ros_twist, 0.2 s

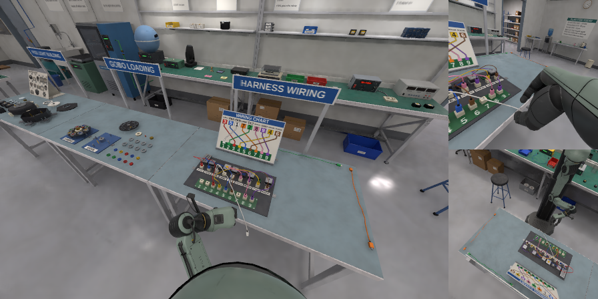R 459 77 947, 49 -6 -87, 20 -96 18, 11, tips 19 35 148, 20 78 150, 8 52 90, -13 48 80. Base. Head 12 42. Camera 113 17 1660, 73 15 -67, 21 -98 0

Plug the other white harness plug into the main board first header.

twist: {linear: {x: -0.027, y: -0.088, z: -0.032}, angular: {x: -0.09, y: 0.07, z: -0.15}}
gripper: {position: 0.012}
thumb: {thumb_x: 0.000, thumb_y: 0.000, thumb_z: 0.000}
index: {index_x: 0.000, index_y: 0.000, index_z: 0.000}
middle: {middle_x: 0.000, middle_y: 0.000, middle_z: 0.000}
ring: {ring_x: 0.000, ring_y: 0.000, ring_z: 0.000}
cmd_vel: {linear: {x: 0.000, y: 0.000}, angular: {z: 0.00}}
head: {pan: 0.00, tilt: 0.00}
